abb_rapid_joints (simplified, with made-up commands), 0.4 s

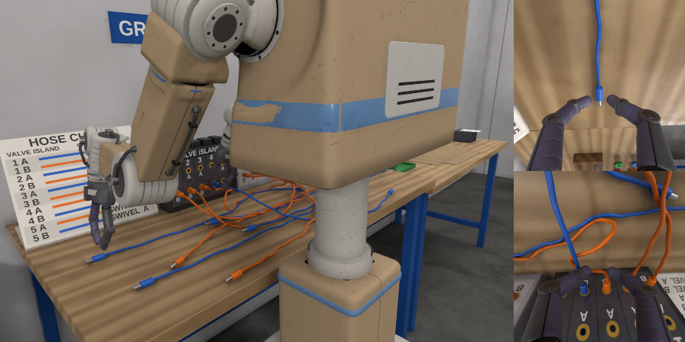R joints 40 -2 -26 64 -50 -75 -12, 521 -97 73, 35 8 -93, 3 99 10, 24, tips 0 -20 146, 0 20 146. L joints 30 4 -8 73 -6 -103 11, 459 302 47, -1 15 -99, -100 -1 1, 22, tips 0 19 146, 0 -19 146. Torso joints 628. Base. Camera -351 550 416, 70 -66 -27, -69 -73 -3
T_ROB_R: MoveAbsJ [40.4,-1.7,-25.5,64.2,-50.0,-75.4,-12.1], v10, fine, tool0;
T_ROB_R: g_MoveTo 23.6;
T_ROB_R: Set_thumb [0.0,-20.4,146.1];
T_ROB_R: Set_index [0.0,19.8,146.4];
T_ROB_L: MoveAbsJ [30.2,4.2,-7.7,72.8,-5.9,-103.2,10.7], v10, fine, tool0;
T_ROB_L: g_MoveTo 21.8;
T_ROB_L: Set_thumb [0.0,19.3,145.7];
T_ROB_L: Set_index [0.0,-19.0,146.1];
Set_torso [628.4];
Set_base [0.0,0.0,0.0];

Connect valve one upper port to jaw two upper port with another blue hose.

T_ROB_R: g_MoveTo 24.0;
T_ROB_R: Set_thumb [0.0,-20.7,145.6];
T_ROB_R: Set_index [0.0,19.7,146.3];
T_ROB_L: MoveAbsJ [34.5,5.9,-27.9,62.2,-2.9,-99.2,23.0], v300, fine, tool0;
T_ROB_L: g_MoveTo 12.1;
T_ROB_L: Set_thumb [0.0,17.3,145.6];
T_ROB_L: Set_index [0.0,-15.3,145.5];
Set_base [0.0,0.1,0.0];
